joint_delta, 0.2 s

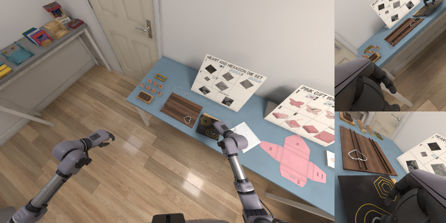R joints -16 22 107 28 -44 -9, 421 -345 33, 15 5 -99, 97 21 16, 8, tips 15 30 124, 22 63 126, 5 43 74, -11 40 66, -27 37 60. L joints -28 55 129 53 -51 -11, 350 339 137, 0 0 -100, -76 64 0, 9, tips 15 -29 124, 22 -63 126, 5 -43 74, -11 -40 66, -27 -37 59. Torso joints 621. Base. Head -3 66. Camera 219 -3 831, 41 -2 -91, -5 -100 0

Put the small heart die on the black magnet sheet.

R495510521497489517501t500499501i500500500m500500500r500500500l500500500 Lt500500500i500500500m500500500r500500500l500499499 B500500500 E499500
